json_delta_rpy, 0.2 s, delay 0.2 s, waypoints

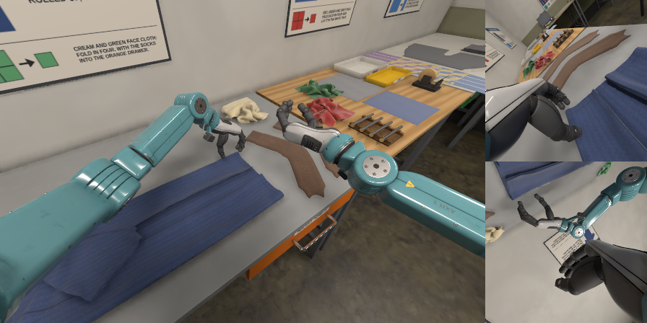R 633 8 1087, 95 24 21, -24 97 -2, 12, tips 15 34 124, 21 60 125, 4 61 125. L 675 191 878, 0 0 -100, -76 65 0, 50, tips 15 -14 125, 21 -80 126, 4 -79 125. Base. Head 14 43. Camera 161 20 1335, 71 18 -68, 25 -97 0

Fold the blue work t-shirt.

{"right": {"position": {"x": 31.2, "y": 7.2, "z": -21.9}, "rotation": {"roll": 24.5, "pitch": 24.3, "yaw": -3.0}, "thumb": {"thumb_x": 0.0, "thumb_y": -0.2, "thumb_z": 0.0}, "index": {"index_x": 0.0, "index_y": 0.2, "index_z": 0.1}, "middle": {"middle_x": 0.0, "middle_y": -0.7, "middle_z": 0.1}}, "left": {"position": {"x": 0.4, "y": 0.4, "z": -0.2}, "rotation": {"roll": -0.1, "pitch": -0.1, "yaw": 0.5}, "thumb": {"thumb_x": 0.1, "thumb_y": 0.1, "thumb_z": 0.0}, "index": {"index_x": 0.0, "index_y": -0.1, "index_z": 0.0}, "middle": {"middle_x": 0.0, "middle_y": -0.8, "middle_z": -0.1}}, "base": {"forward": 0.0, "left": 0.1, "turn_left": 0.0}}
